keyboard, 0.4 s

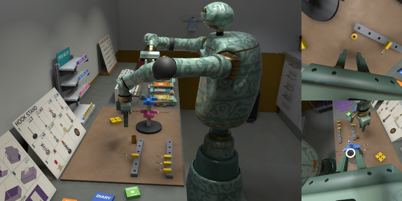R -9 425 1455, -6 71 -70, -100 -1 7, 23. L -122 621 1210, -1 100 -1, 13 -1 -99, 30. Base. Camera 1549, 0 38 92, 100 0 0

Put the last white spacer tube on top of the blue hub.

R> d5 r6 s2 x23 L> d3 f5 s5 q1
